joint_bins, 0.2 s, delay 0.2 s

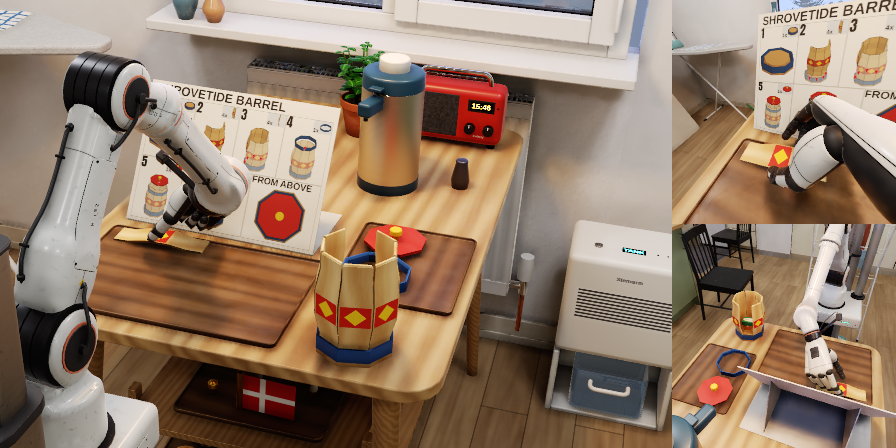R joints 9 24 113 76 44 -81, 676 107 798, 1 64 -77, 100 2 3, 38, tips 22 26 176, 21 107 178, 9 62 105, -14 57 94, -30 56 85. Torso joints 361. Base. Camera -979 -695 1772, 85 23 -47, 28 -96 4

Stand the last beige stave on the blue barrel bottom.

128 129 129 130 128 125 70 128 128 128 128 128 128 128 128 128 128 128 128 128 128 128 128 128 128 128
